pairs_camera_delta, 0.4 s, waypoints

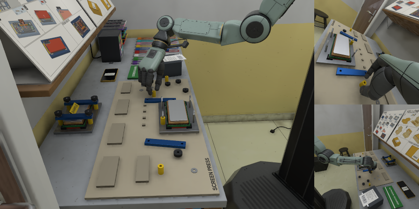R -14 -64 1031, 1 89 46, -58 38 -72, 14, tips 19 33 149, 20 80 151, 8 53 90, -13 48 79. Base. Camera 504, -3 -86 -50

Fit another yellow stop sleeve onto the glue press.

position x=+0 y=+6 z=+4 rotation rx=+0.1 ry=+0.0 rz=+0.1 grip=-1 thumb thumb_x=+0 thumb_y=+0 thumb_z=+0 index index_x=+0 index_y=+0 index_z=+0 middle middle_x=+0 middle_y=+0 middle_z=+0 ring ring_x=+0 ring_y=+0 ring_z=+0 | base forward=+0 left=+0 turn_left=+0.0
